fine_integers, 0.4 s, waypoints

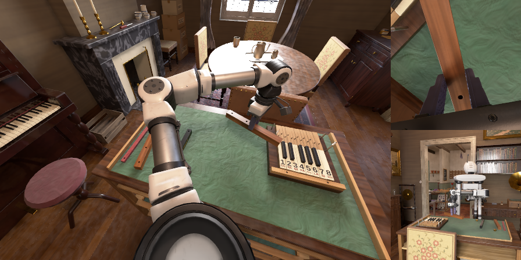R 668 -254 147, 0 1 -100, -70 72 0, 29. Base. Head -1 47. Camera 249 -1 573, 68 -1 -74, -2 -100 0
66762,-25385,14670,-11772,29090,64,2922,0,0,0,-176,8287

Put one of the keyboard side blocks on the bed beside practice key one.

64907,-31476,14685,-2639,31293,-25,40,1,0,0,-154,8265
